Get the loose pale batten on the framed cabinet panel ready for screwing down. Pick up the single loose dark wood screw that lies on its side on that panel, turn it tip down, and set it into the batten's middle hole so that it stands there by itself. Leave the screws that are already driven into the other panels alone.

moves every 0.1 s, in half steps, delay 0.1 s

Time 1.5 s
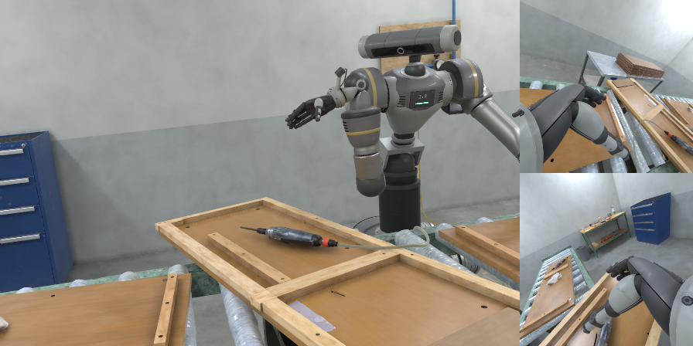C513 R527549608449549429420505560081t513490603i518589604m503590605r489590602l476588586e578605632 L678559592412546490482487597081t513510603i518411604m503411605r489410602l476412586e720602664

hold
Rm500499500
Ri498500500m500484499r500491501l500498501
Ri496500500m500463488r500464495l502480506
Ri496500500m501453468r502446473l505455497
Ri497500500m502465463r502457456l506449473
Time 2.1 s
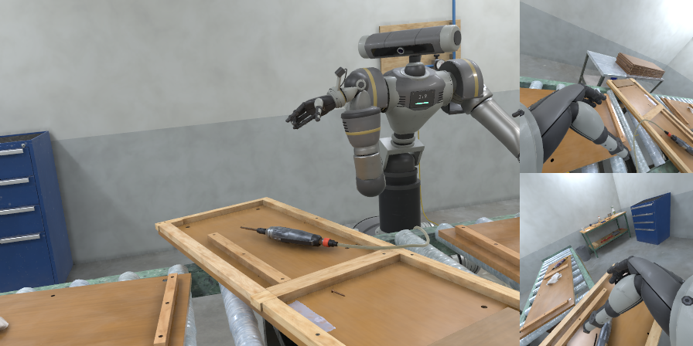C513 R527549608449549429420505560068t513490603i514589604m504552593r489553596l478566591e578605632 L678559592412546490482487597081t513510603i518411604m503411605r489410602l476412586e720602664

Rl503468461
Rl502489471
Rm500499494l501499488
Rr500500496l501500495
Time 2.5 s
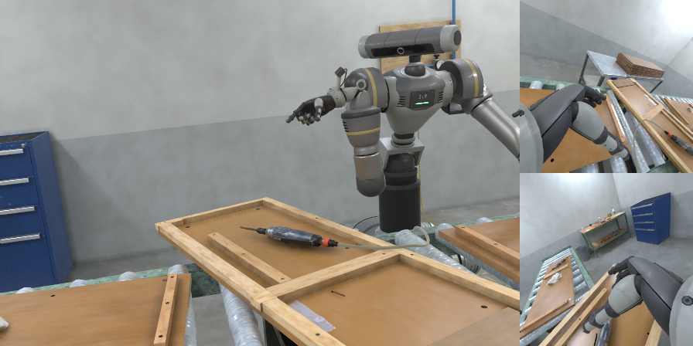C513 R527549608449549429420505560061t513489603i513589604m505537566r491533559l482532554e578605632 L678559592412546490482487597081t513510603i518411604m503411605r489410602l476412586e720602664

R501498497m500500497r500500498l500500498
R501490486498496504500r500500498l500500498e492498498
R506476467496488509500r500500499l500500499e477494497
R512464445496480516500e462490494
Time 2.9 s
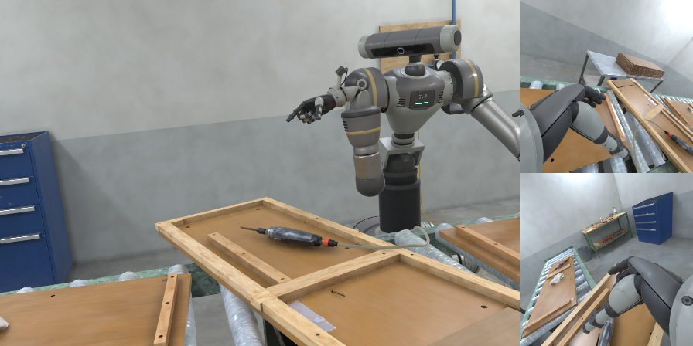C513 R527546604451547426418504557061t513489603i513589604m505537563r491533557l482532551e576604631 L678559592412546490482487597081t513510603i518411604m503411605r489410602l476412586e720602664

R520452426496474521500e451484491
R529448410498468524500e439476491
R540450397500462525500e427470493
R548462390505458525500e419464495
